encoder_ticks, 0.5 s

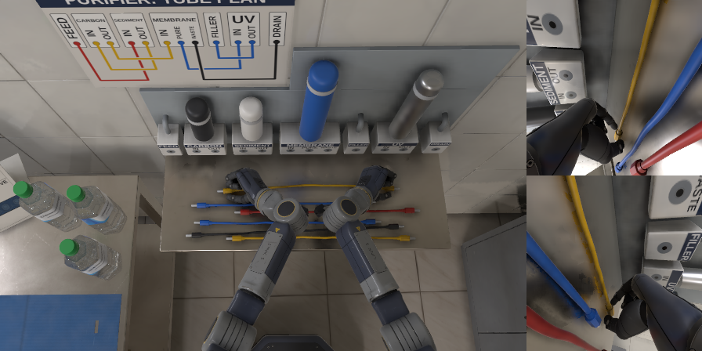R joints -9 35 -19 48 -50 -69 28, 624 -225 13, -2 -75 -67, 100 -7 4, 10, tips 15 29 124, 15 65 126, 6 44 74, -10 41 66, -21 39 60. L joints -13 36 -18 46 -50 -72 30, 619 194 14, -3 74 -67, -100 -7 -4, 10, tips 15 -29 124, 15 -65 125, 6 -44 74, -10 -40 66, -21 -39 59. Torso joints 698. Base. Camera 253 106 1212, 32 0 -95, 0 -100 0
1949,2449,1834,2594,1482,1263,2361,10,15,29,124,15,65,126,6,44,74,-10,41,66,-21,39,60,1894,2462,1848,2573,1475,1230,2390,10,15,-29,124,15,-65,125,6,-44,74,-10,-40,66,-21,-39,59,698,0,0,2048

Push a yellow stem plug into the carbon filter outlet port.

1949,2449,1834,2592,1482,1264,2362,3,15,34,124,16,57,126,6,44,74,-10,40,66,-21,39,60,1895,2462,1848,2573,1476,1231,2389,4,15,-34,124,15,-59,125,6,-44,74,-10,-40,65,-21,-39,59,698,0,0,2048
